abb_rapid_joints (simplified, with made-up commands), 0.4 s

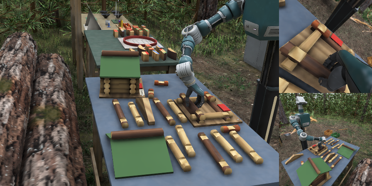R joints 57 7 -93 69 85 -85 -120, 413 66 48, 17 1 -99, -98 -5 -17, 28, tips 15 24 124, 21 68 126, 4 68 126, -13 67 122, -28 63 109. Torso joints 849. Base. Camera 1070 1497 789, -22 -89 -41, -97 23 4
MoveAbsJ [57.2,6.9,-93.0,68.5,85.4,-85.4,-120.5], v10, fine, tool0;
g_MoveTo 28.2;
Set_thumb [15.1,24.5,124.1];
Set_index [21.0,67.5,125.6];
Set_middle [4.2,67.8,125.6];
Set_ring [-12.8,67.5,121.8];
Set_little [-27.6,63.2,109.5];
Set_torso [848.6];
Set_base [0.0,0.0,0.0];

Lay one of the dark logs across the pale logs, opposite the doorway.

MoveAbsJ [57.1,6.8,-93.0,68.2,85.3,-85.4,-120.7], v10, fine, tool0;
g_MoveTo 32.7;
Set_thumb [15.3,21.9,124.3];
Set_index [21.2,70.2,125.6];
Set_middle [4.0,70.3,125.5];
Set_ring [-13.0,70.0,121.9];
Set_little [-27.6,66.3,109.5];
